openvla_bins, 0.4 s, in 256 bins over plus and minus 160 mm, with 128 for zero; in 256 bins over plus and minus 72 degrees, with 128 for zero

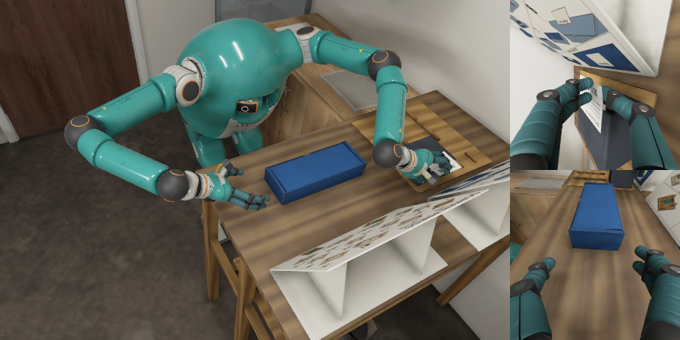R -12 46 1027, 75 4 66, 51 60 -61, 110, tips 0 -65 146, 12 62 147, -12 62 147. L 522 3 1073, 83 17 54, -48 73 49, 6, tips 0 12 145, 12 -10 147, -12 -11 147. Base. Camera 1716, 7 -66 -74

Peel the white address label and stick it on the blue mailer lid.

129 120 119 128 128 128 201 128 131 127 128 125 128 128 123 128 128 128 128 128 128 128 0 128 128 128 128 129 128 128 130 128 128 128 128
